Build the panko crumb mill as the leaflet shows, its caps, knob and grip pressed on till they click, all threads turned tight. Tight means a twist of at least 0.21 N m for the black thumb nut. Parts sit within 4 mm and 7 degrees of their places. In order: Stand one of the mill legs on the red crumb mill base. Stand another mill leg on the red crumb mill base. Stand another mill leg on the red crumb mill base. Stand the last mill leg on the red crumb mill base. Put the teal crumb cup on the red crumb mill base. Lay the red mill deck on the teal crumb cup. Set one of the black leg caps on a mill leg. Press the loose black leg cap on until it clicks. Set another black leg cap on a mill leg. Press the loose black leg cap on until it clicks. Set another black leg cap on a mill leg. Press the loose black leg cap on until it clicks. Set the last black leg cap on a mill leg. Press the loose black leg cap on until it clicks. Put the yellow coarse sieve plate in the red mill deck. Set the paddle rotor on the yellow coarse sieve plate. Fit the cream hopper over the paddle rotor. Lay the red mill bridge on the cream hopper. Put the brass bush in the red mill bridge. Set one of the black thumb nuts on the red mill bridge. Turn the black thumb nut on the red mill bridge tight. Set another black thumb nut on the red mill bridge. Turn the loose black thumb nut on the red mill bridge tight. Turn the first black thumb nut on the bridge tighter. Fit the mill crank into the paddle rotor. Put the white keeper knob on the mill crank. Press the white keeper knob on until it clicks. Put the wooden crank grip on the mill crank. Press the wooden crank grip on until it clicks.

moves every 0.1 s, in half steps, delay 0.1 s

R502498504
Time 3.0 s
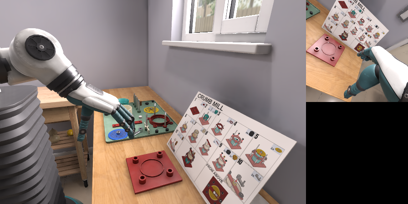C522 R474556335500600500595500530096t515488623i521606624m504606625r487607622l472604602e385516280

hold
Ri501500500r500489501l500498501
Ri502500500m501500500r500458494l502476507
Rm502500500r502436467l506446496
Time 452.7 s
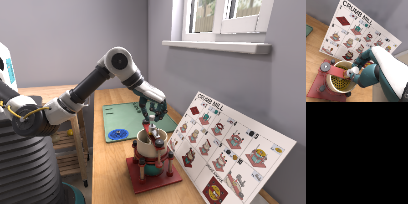C522 R503565373498600506599501514013t516531624i524559626m506559625r490543556l478542551e413560358

R496508502502500499500
R497504503
hold
R496498502
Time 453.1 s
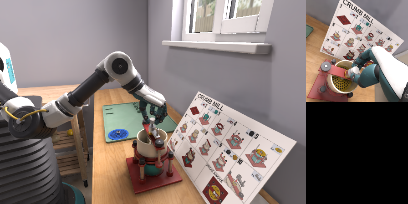C522 R503566373499600507599500514013t515531624i524559626m506559625r490543556l478542551e412560357

hold
hold
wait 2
R496498502497500499500
hold
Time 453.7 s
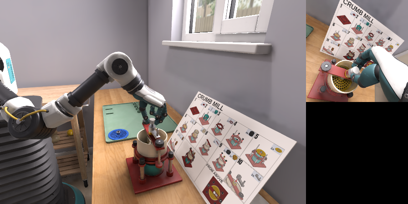C522 R503567373499600506599500514013t515531624i524559626m506559625r490543556l478542551e412561357

R496500502
R496500500
R496500500
R496500502
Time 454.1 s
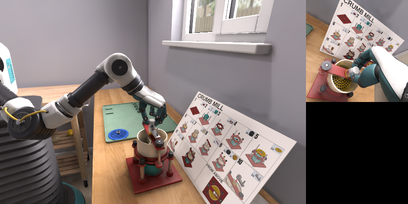C522 R503568373499600506599500514013t515531624i524559626m506559625r490543556l478542551e411561357

R498502501
R498504501
R496504502
R496502502
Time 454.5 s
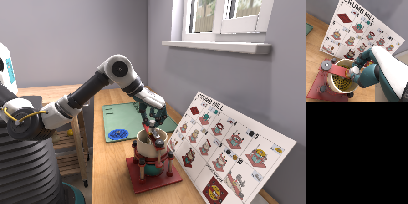C522 R503569373499600506599500514013t515531624i524559626m506559625r490543556l478542551e411562356

hold
hold
hold
Rt500505499i499497499m500498499
R496494502t500501500i500499500m500499500
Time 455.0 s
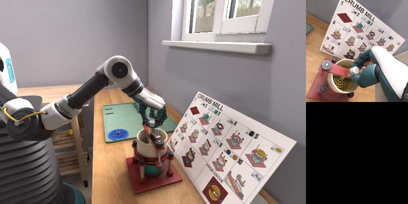C522 R503569373499600506599500514013t515531624i524559626m506559625r490543556l478542551e411562356

R496484502t500498500i500502500m500502500
R496474502499500498500t500496500i500504500m500505500
R493470505493500494500t500495500i500509500m500508500r500499502l500499501
R490470508485502491500t500495500i499508499m500508500r500499504l501497503
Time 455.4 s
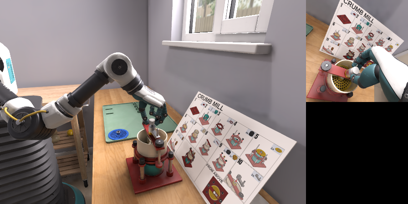C522 R503566373501600504599499514022t515527624i524564626m506564625r490542556l478541551e412561357

R490480506488502492500t500499500i500504500m500504500l500498505
Rt500501500r500499507
Ri500499500m500499500r500499505l500500502
Rr500499505l501500502
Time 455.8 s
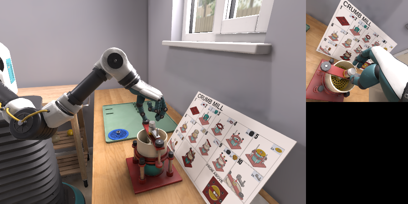C522 R502564374504600499599496513027t515526624i524568626m506568625r490541563l478539556e412562358

Rr500500502
Rt500513500i497489500m498487500r500493502l502496503
Rl502496503
Ri498489500r500494501l502496503
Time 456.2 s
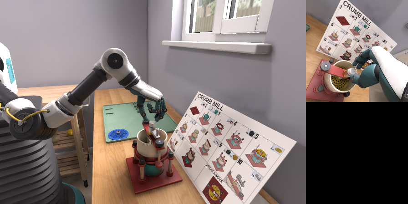C522 R502564374504600499599496513010t515534625i521560626m505558626r490535567l480536559e412562358

hold
Ri500497500r500499500
hold
hold
hold
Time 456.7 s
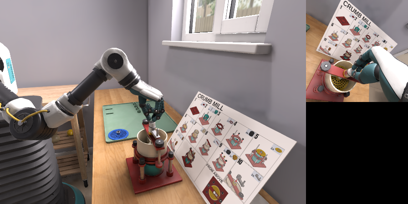C522 R502564374504600499599496513000t515539624i521554626m504554625r491533568l480534560e412562358

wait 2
R499500503
R499506503
R499510503
R496512502
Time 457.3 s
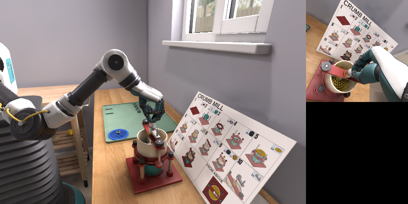C522 R502565374504600499599496513000t515539624i521554626m504554625r491533568l480534560e411563358

R496518500498498501500
R497524499498500501500t501501500i500501499m499501500
R497526499500500496500i500502499m499501501
R496526500502500490500m499502501
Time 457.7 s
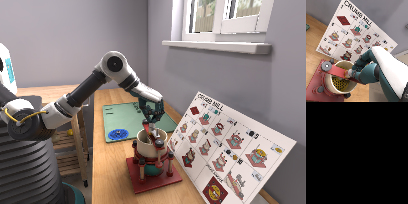C522 R502565374508600498599493514000t514540624i521555625m504554625r491533568l480534560e410564356

R495528498502500488500t502500500m499502502
R497526499502500490500i500499501m500502502
R500518500500500500500t503497501m501501502
R503506501500500511500t504495502m501500502
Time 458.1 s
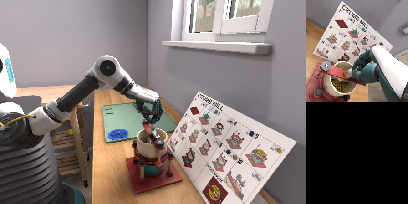C522 R501565374516599500598485514000t515541624i521555625m504555625r491533568l480534560e406564350

R505494502499502518500t504494503i500498500m501499502
R504486505497500519500
R500484504497500514500t497500499i500500499m499501499
Rt495504498i500501500m499501498
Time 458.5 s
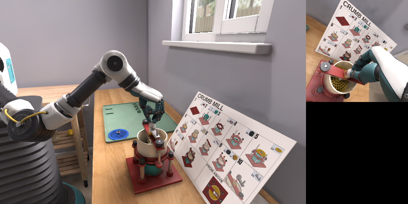C522 R503564374504600498599496514003t518536626i521553625m504554627r491533568l480534560e412562359

R492492501500500500500t497504498i500501500
hold
Rt501500500
R499486503t501488500i503512500m502512500r500505499l499503500
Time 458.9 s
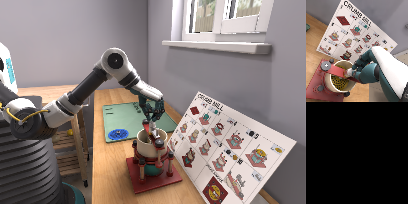C522 R502564374504600498599496514000t515540624i521554625m504555625r491533568l480534560e412562358

R498468505
R491466519t500489500
R482488540501498502500m501503500l500501500
R479506552502498504500r500502500l500501500
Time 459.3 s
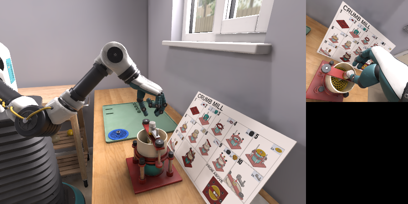C522 R501560378504600499599497514023t515528624i524566625m506566625r491538567l479537560e414562362

R481514547502498504500l500501500
R485508530502498504500l500501500
R490502513l500501500
hold
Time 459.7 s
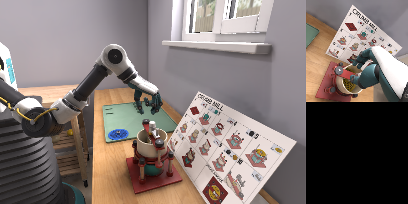C522 R498562384501600500599499516024t515527624i524566625m506566625r491540567l479538560e413565366

R498496501
hold
hold
B501500506
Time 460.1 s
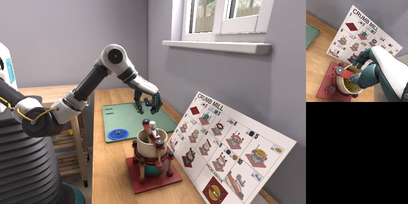C522 R498562384501600500599499516024t515527624i524566625m506566625r491540567l479539560e414564366

B502499515
B503498526
B505498536
B507497546
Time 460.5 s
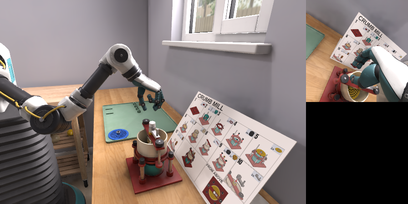C522 R502562398501600500597499523024t515527624i524566625m506566625r491540567l479539560e419564374

B508497555
B509496561
B509496567
B510496572
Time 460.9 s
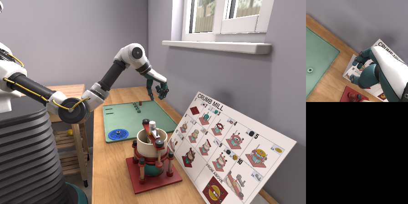C522 R509562433501600500592499540024t515527624i524566625m506566625r491540567l479539560e431564394

B511496577
B511496578
B511496578
B511495577
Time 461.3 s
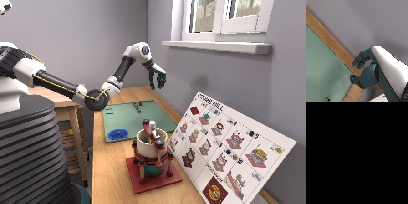C522 R507562479501600500579499561024t515527624i524566625m506566625r491540567l479539560e441564423

B510496573
B510496569
B509496563
B508497557
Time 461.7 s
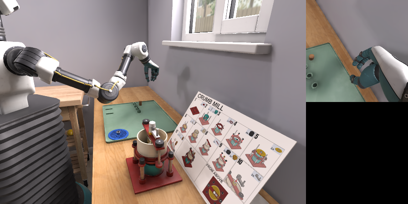C522 R496562518501600500565499576024t515527624i524566625m506566625r491540567l479539560e444564449

B506497549
B505498539
B504498529
B503499518
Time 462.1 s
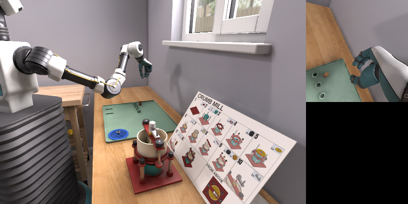C522 R486562540501600500555499584024t515527624i524566625m506566625r491540567l479539560e443564465

B501499508
hold
hold
hold
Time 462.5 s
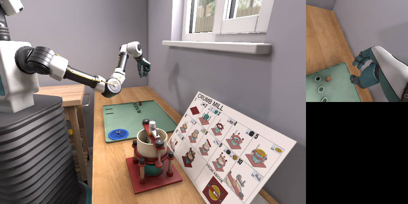C522 R485562542501600501554499584024t515527624i524566625m506566625r491540567l479539560e443564467

hold
hold
R493524499t500495500i500505500m500505500
R490556498
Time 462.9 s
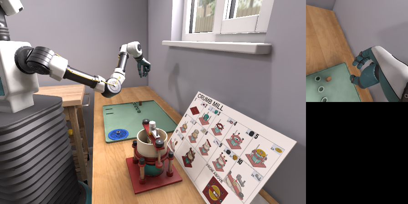C522 R484564543501600501554499584026t515526624i524567625m506567625r491540567l479539560e442565466

R487584499
R485596500
R484604502
R486606502500498500500
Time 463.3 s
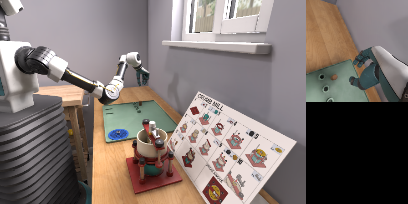C522 R482584543501600500554499584034t515522624i524571625m506571625r491540567l479539560e439575458

R483604501
R485602500
R487590499500500500500
R491572499
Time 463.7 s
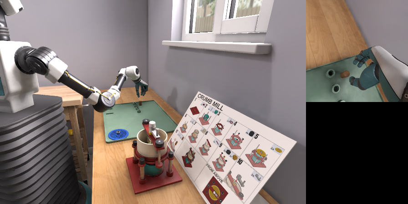C522 R479605543500600500553500585034t515522624i524571625m506571625r491540567l479539560e433583454

R496552500
R497534499500500500500
R497516499
hold
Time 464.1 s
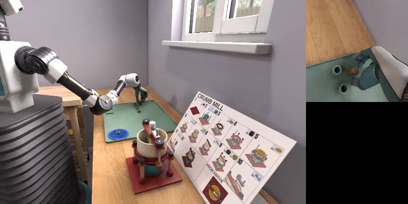C522 R479614543500600500553500585034t515522624i524571625m506571625r491540567l479539560e431585453

hold
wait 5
R499494498t500512500i500488500m500489500
hold
Rt500512500i500489500m500489500
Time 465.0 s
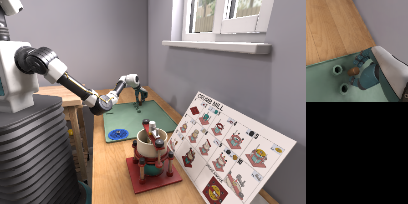C522 R479613543500600500553500585024t515527625i524566626m506566625r491540567l479539560e431585453

Rt501504499i499498499m500499499r499501499l500500499
Rt501508497i499498498m500499498r500500497l500500498
Rt501510496i499497498m500498498l501500497
R497484499t501510497i499495498m500495498r500500497
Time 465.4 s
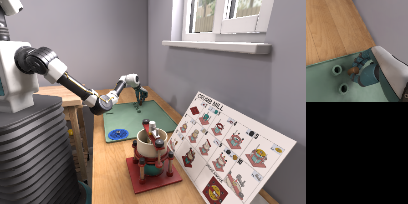C522 R479613543500600500553500585016t515532624i524562625m506563625r490540565l479539559e431585453

R497464497t500508498i499494499r500500497l501501497
R499438498r500500497
R502420499r500500497l500500498
R504404500m500496499r500500497l500500498
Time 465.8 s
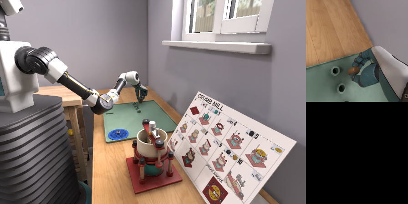C522 R479605543500600500553500585015t515532624i524562625m506562624r491540562l479540555e434582454

R506396500
R509394501t501509498i499496499r500500497l500501498
R511392500
R511392500
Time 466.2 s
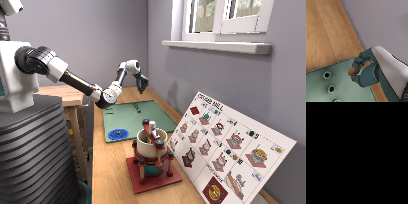C522 R481585544500600500553500585015t515532624i524562625m506562625r491540559l479540553e439574460

R508392499r499501499l500501498
R508394499
R508396499
R506406500500502500500r500502499l500501499
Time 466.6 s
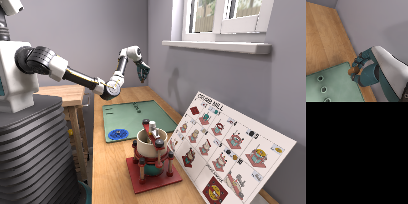C522 R484564544500600500553500585015t515532624i524562626m506562625r490540557l478541551e442564469

R504424500
R502450499
R499476498
hold
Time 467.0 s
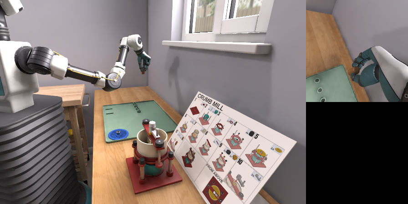C522 R485551544500600500553500585015t515532624i524562626m506562625r490542556l478542551e441557475

R497496499
hold
hold
B499500495
B496499485
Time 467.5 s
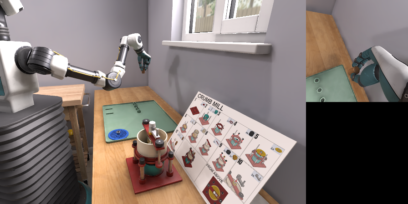C522 R485551543500600500554500584015t515532624i524562626m506562625r490542556l478542551e441557475

B494498473
B491497463
B489496454
B487496446
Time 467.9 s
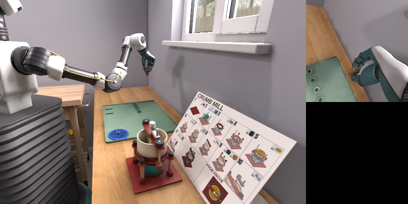C522 R497551522500600500562500578015t515532624i524562626m506562625r490542556l478542551e446557459

B485496438
B484496432
B483495427
B482495424
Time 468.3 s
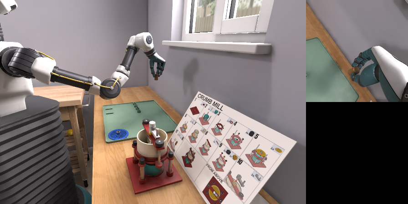C522 R511550480500600500577500564015t515532624i524562626m506562625r490542556l478542551e448557429

B481495423
Rt500509497r500501499 B481495421
B481495422
B482495425
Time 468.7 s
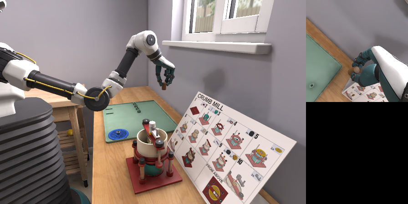C522 R517551428500600500590500543015t515532624i524562626m506562625r490543556l478542551e443557393

B483496431
B485496436
B487496444
B489496451
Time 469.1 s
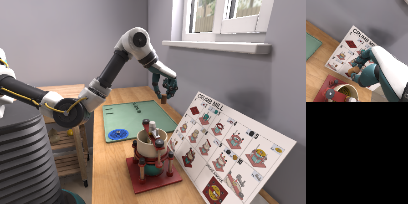C522 R512550385500600500597500525015t515532624i524562626m506562625r490543556l478542550e433557365

B490497460
B493498470
B495499481
B498499491
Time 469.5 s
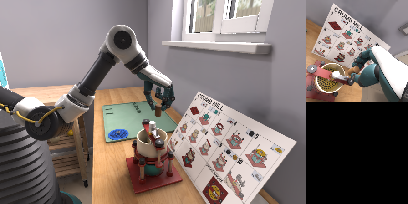C522 R506550364500600500599500515015t515532624i524562626m506562625r490543556l478542550e426557353

hold
hold
hold
hold
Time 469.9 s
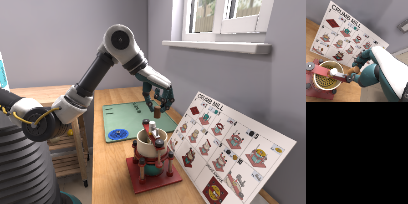C522 R507551364500600500599500515015t515532624i524562626m506562625r490543556l478542550e426557352

hold
hold
hold
hold
R497514499499500498500
